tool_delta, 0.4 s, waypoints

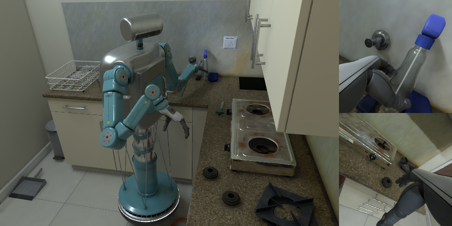R 1 704 1047, -2 100 1, 89 2 -45, 96, tips 15 -12 123, 21 106 124, 4 106 125. L 262 825 2157, 80 47 38, 43 0 -90, 68, tips 16 -4 124, 21 -87 125, 4 -88 125. Base. Camera 1762, -2 50 87, 100 4 0

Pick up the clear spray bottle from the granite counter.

R500500500 L501500502500500500486t500494500i500508500m500508500 B500500500
